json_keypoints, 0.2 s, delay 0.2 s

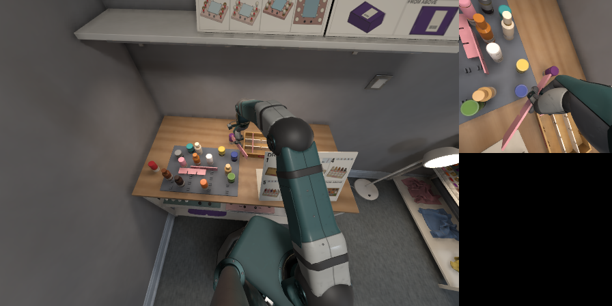R 424 435 159, -32 -53 -79, 41 67 -62, 0, tips 39 72 97, 20 41 117, 6 40 64. Base. Head 35 58. Camera -4 213 850, 43 30 -85, 58 -82 0
{"arm": {"points": [463.0, 498.1, 253.6, 420.2, 428.1, 165.4, 428.3, 441.6, 153.0], "thumb": [39.2, 72.0, 97.0], "index": [20.0, 41.4, 116.5], "middle": [5.8, 40.0, 64.1]}, "base": [0.0, 0.0, 0.000], "head": [0.615, 1.014]}

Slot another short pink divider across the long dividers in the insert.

{"arm": {"points": [575.5, 440.0, 245.4, 510.9, 389.2, 157.5, 523.2, 398.9, 145.1], "thumb": [34.5, 70.2, 99.8], "index": [20.3, 42.6, 117.1]}}
